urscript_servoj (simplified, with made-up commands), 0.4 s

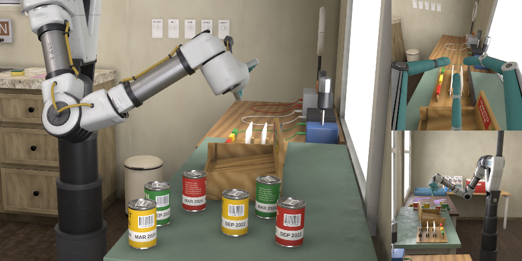R joints 14 26 1 110 107 -84 56, 500 -59 280, 5 99 -11, 92 -9 -39, 27, tips 0 -20 200, 17 10 199, -17 10 199. Torso joints 497. Base. Camera 615 -1497 441, -16 96 -21, 99 16 1
servoj([0.2384, 0.4481, 0.0162, 1.9220, 1.8733, -1.4575, 0.9787])
rq_move(216)
set_thumb([0.000, -0.020, 0.200])
set_index([0.017, 0.010, 0.199])
set_middle([-0.017, 0.010, 0.199])
set_torso([0.497])
set_base([0.000, 0.000, 0.0000])

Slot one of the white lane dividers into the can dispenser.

servoj([0.5085, 0.3676, -0.3167, 1.8349, 1.6836, -1.5497, 1.0535])
rq_move(215)
set_index([0.017, 0.010, 0.200])
set_middle([-0.018, 0.010, 0.200])
set_base([0.000, 0.000, 0.0001])
